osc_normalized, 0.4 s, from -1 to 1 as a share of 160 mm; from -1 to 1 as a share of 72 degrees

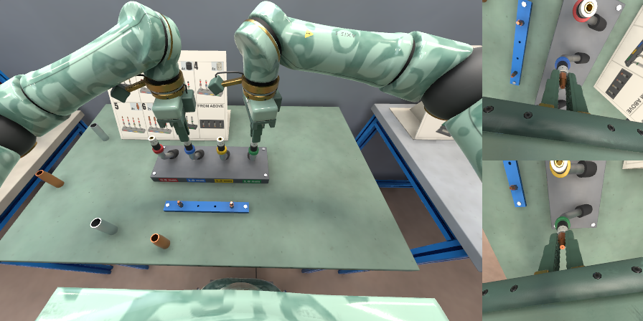R 475 -27 190, 0 0 -100, 98 20 0, 10. L 474 154 191, 0 1 -100, 99 11 0, 12. Base. Camera 162 2 508, 59 1 -81, 2 -100 0

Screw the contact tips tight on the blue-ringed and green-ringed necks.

[0.000, 0.000, 0.000, 0.000, 0.000, 0.000, 0.99, -0.002, 0.000, -0.004, -0.004, -0.001, -0.236, 1.00, 0.000, 0.000, 0.000]
